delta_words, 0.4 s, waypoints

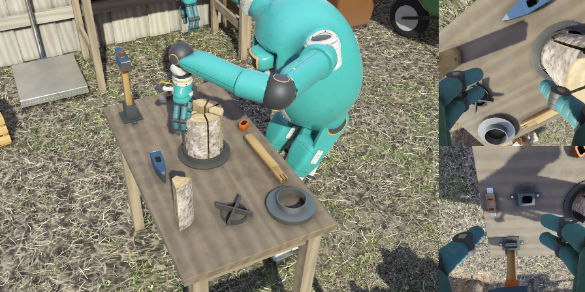R -119 803 1700, 0 100 -1, 40 -1 -91, 63, tips 0 -40 146, 12 39 146, -12 39 146. L -112 903 1223, -1 100 0, 22 0 98, 62, tips 0 40 146, 12 -39 147, -12 -39 146. Base. Camera 1879, 0 63 77, 100 1 0

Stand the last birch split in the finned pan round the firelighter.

R right 0 tipaway 0 open 1t500499500i500500500m500500500 L left 10 down 10 near 100 tipnear 1 ccw 38 open 1t500500499i500500500m500499500 B500500500
